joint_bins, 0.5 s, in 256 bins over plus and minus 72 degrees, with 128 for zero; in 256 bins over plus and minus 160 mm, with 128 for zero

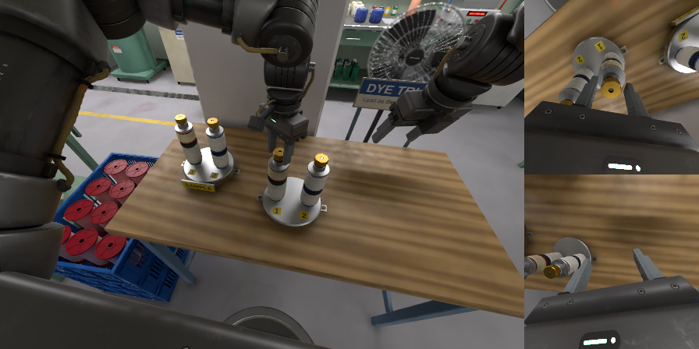R joints 138 31 -125 113 -57 16 -24, 546 -219 273, 33 9 -94, 26 -97 0, 74. L joints 122 4 -110 96 -70 31 138, 499 41 217, 0 0 -100, 68 74 0, 47. Torso joints 665. Base. Head 11 49. Camera 127 14 559, 65 12 -75, 19 -98 0

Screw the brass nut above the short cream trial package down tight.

128 128 128 128 128 128 128 172 128 128 128 128 128 128 128 1 128 128 128 128 128 128
